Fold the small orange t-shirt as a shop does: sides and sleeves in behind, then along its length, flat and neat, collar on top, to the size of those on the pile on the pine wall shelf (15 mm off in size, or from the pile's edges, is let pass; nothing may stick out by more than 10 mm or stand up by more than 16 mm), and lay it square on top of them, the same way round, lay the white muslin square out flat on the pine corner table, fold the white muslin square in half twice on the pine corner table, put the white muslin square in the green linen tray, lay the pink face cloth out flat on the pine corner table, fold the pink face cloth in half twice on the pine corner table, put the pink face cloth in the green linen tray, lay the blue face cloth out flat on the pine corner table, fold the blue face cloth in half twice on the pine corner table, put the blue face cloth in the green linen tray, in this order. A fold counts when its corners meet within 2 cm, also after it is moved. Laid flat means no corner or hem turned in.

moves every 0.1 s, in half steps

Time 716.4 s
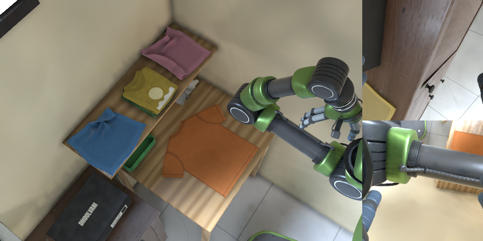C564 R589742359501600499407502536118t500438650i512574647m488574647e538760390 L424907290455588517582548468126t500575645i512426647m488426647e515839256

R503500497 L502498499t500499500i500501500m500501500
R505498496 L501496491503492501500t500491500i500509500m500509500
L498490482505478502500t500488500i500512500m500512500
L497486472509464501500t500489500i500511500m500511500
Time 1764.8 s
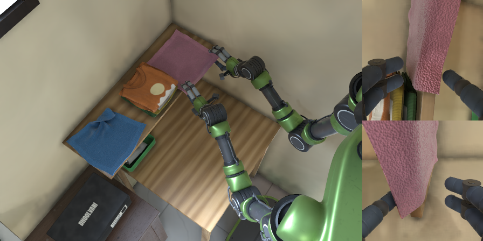C564 R519840496431520570484402512052t500465645i512534646m488533646e606849400 L488841453448519583517598488045t500532645i512470646m488470646e543842332

R502474495 L502474495
R504474494 L504474494
R506474494 L506474494
R506476494 L508476493
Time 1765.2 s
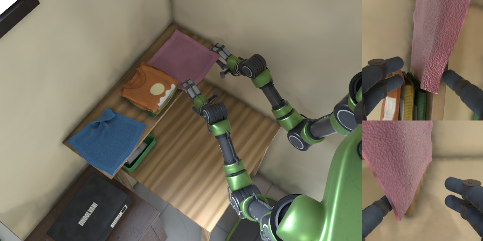C564 R519836495431520570484402512052t500465645i512534646m488533646e605848401 L489837453448519583517598488045t500532645i512470646m488470646e543841333

R506482494 L506482494
hold
hold
hold
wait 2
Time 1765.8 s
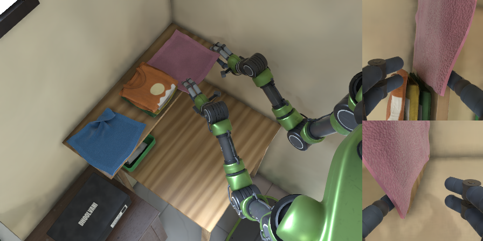C564 R520835495431520570484402512052t500465645i512534646m488533646e605848402 L489835452448519583517598488045t500532645i512470646m488470646e543841333

R501500496t500505500i500495500m500496500 L501502496t500496500i500505500m500505500
R501504496 L501504496
R501506496 L501506496t500496500
R501506496t500505500i500496500m500496500 L502506495t500496500i500505500m500505500
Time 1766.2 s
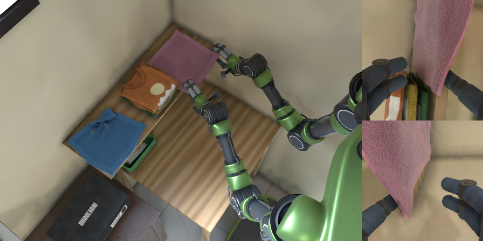C564 R520836495431520570484402512043t500469645i512529646m488530646e606848401 L489836452448519583517598488037t500528645i512474646m488474646e543841333

R503506497t500505500i500496500m500496500 L502506495t500496500i500505500m500505500
R503506497i500496500m500496500 L502506495t500496500
R503506497t500505500i500496500m500496500 L503506497t500496500i500505500m500505500
R502506495t500505500i500496500m500496500 L503506497t500496500i500505500m500505500
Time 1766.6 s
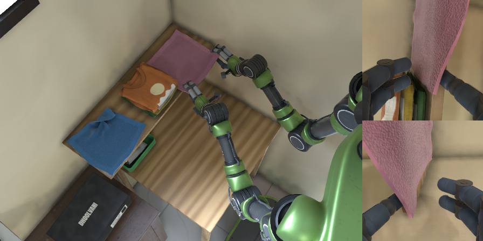C564 R520837495431520570484402512033t500475645i512525646m488526646e606848401 L490837452448519583517598488027t500524645i512479646m488480646e544842332

R502506495i500496500m500496500 L503506497t500496500
R502506495t500505500i500496500m500496500 L501506496t500496500i500505500m500505500
R502506495t500505500i500496500m500496500 L501506496t500496500i500505500m500505500
R502506495i500496500m500496500 L501506496t500496500
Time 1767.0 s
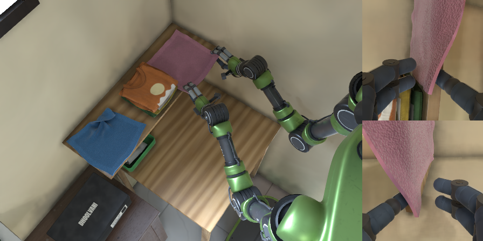C564 R520838494431520570484402512023t500481645i512520646m488521646e607849400 L490839452448519583516598488017t500519645i512485646m488485646e544842332

R501506496t500505500i500496500m500496500 L502506495t500496500i500505500m500505500
R501506496t500505500i500496500m500496500 L502506495t500496500i500505500m500505500
R501506497i500496500m500496500 L502506495t500496500i500505500m500505500
R503506497t500505500i500496500m500496500 L502506495t500496500i500505500m500505500
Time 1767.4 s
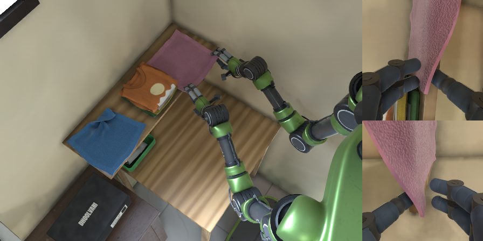C564 R520839494431520570484402512014t500486645i512516646m488517646e607849399 L490840452448519583517598488007t500515645i512490647m488490647e544842331

R503506497t500505500i500496500m500496500 L501506496t500496500i500505500m500505500
R502506495i500496500m500496500 L501504497t500496500i500505500m500505500
Rt500505500i500496500m500496500 L501502497t500496500i500505500m500505500
R501502496t500505500i500496500m500496500 Lt500496500i500505500m500505500
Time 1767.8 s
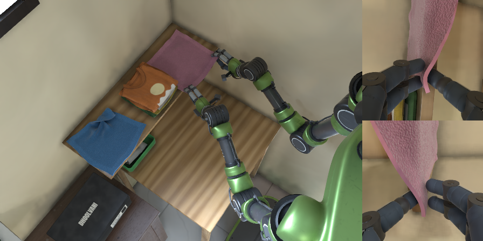C564 R521840494431520570484402512004t500491645i512512646m488512646e608849399 L490841452448519583517598488000t500511646i512495647m488495647e544843331

Rt500505500i500496500m500496500 Lt500495500i500506500m500506500
Rt500505500i500496500m500496500
Rt500505500i500496500m500496500 Lt500497498i500504498m500504498
Rt500505500i500495500m500496500 Lt500491496i500508496m500508496
Ri500494500m500495500 Lt500487494i500511495m500511495
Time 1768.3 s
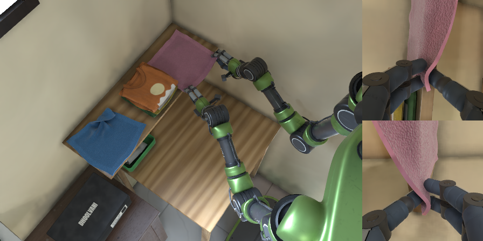C564 R521841494431520570484402512000t500495647i512510648m488510647e608849399 L490841452448519583517598488000t500511646i512497647m488496648e544843331

R501498497t500502499i500493499m500494499 Lt500485494i500512495m500512495
Ri500492499m500493499
Ri500496498m500492499
Rm500492499
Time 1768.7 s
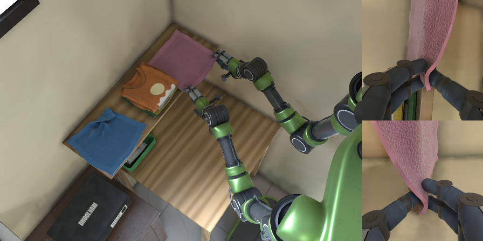C564 R521841494431520570484402512000t500492647i512507648m488507648e608849399 L490841452448519583517598488000t500510646i512497648m488497648e544843331

Rt500507497i500494498m500496498
Rt500512495i500491497m500493496
R502498495t500515492i500488495m500490494 L502498495
R513498489t500516493i500488495 L513496487
R525498481503500501500t500515493 L523496480
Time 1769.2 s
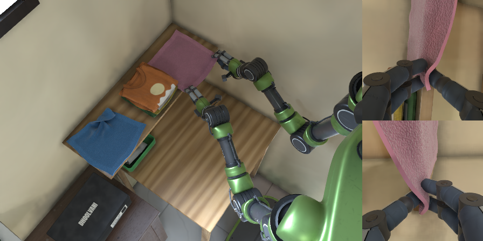C564 R521841494431520570484402512000t500494647i512507648m488507647e608849398 L491841451448519583517598488000t500510646i512497648m488497648e544843330

R537500473i500488495 L533496474501500502500
R542502469 L538498470
R545504466503500501500 L543502466501500504500
R545508466 L543506466
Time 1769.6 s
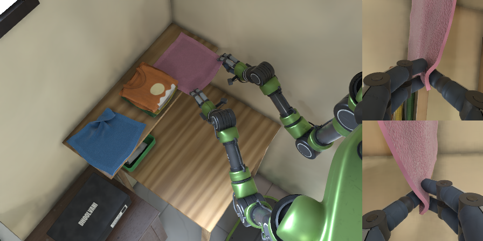C564 R527841490431519570484402511000t500494647i512507648m488507647e613851393 L496841447448518583516598488000t500510646i512497648m488497648e547845326

R545512466501500504500 L545512466
R545516466 L547514465503500501500
R545518464 L547518465
R545518464 L545518464
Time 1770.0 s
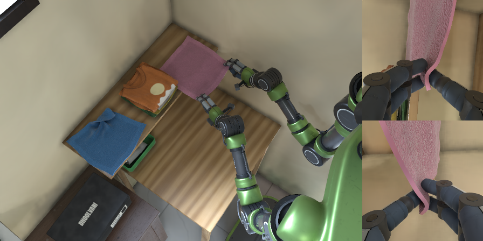C564 R535844484431518570486402511000t500494647i512507648m488507647e619852386 L504843442447517583515598489000t500510646i512497648m488497648e551847320

R543518466 L541520465
R540520468 L537520466
R536522469501502497500 L534522469
R531522468 L532522470499500498500
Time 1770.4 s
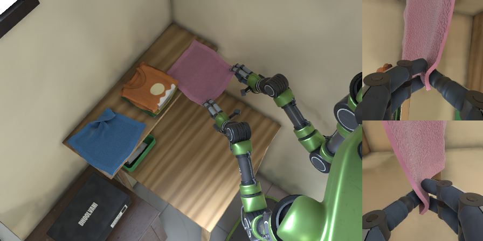C564 R541847480431518570485402511000t500494647i512507648m488507647e625852379 L510847437447517583515598489000t500510646i512497648m488497648e553849314

R530522469499502496500 L532522470
R530522469 L530522471499500496500
R528520471 L530522471
R528520469499502498500 L528522469497500497500
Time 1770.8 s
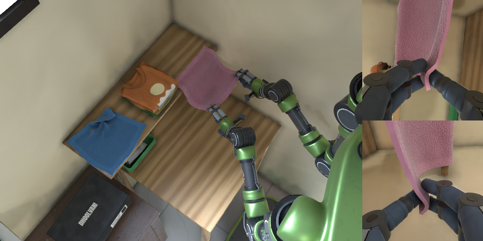C564 R545851475432519571484402512000t500494647i512507648m488507647e629851373 L514850433448518583516598489000t500510646i512497648m488497648e555850308

R525520468499500496500 L525520468
R523518467 L523518467
R520518466 L520516466499498498500
R518516466497500499500 L517516464499498498500
